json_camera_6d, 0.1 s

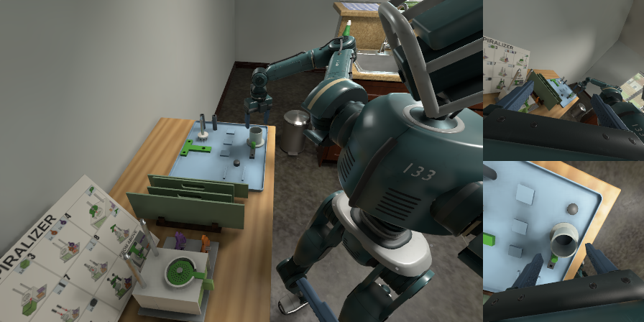R 67 -168 1092, -2 75 66, 89 -28 35, 82. L 19 169 250, -40 -54 75, 82 -57 3, 110. Base. Camera 715, 1 -75 -66
{"right": {"position": [0.067, -0.168, 1.092], "rotation": [-0.447, -0.598, 0.666, 0.894, -0.279, 0.350], "gripper": 0.082}, "left": {"position": [0.019, 0.169, 0.250], "rotation": [-0.407, -0.625, -0.666, 0.823, -0.568, 0.030], "gripper": 0.110}, "base": [0.000, 0.000, 0.000]}

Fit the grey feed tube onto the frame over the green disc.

{"right": {"position": [0.067, -0.165, 1.095], "rotation": [-0.447, -0.598, 0.666, 0.894, -0.279, 0.349], "gripper": 0.082}, "left": {"position": [0.019, 0.169, 0.250], "rotation": [-0.407, -0.625, -0.666, 0.823, -0.568, 0.030], "gripper": 0.110}, "base": [0.000, 0.000, 0.000]}
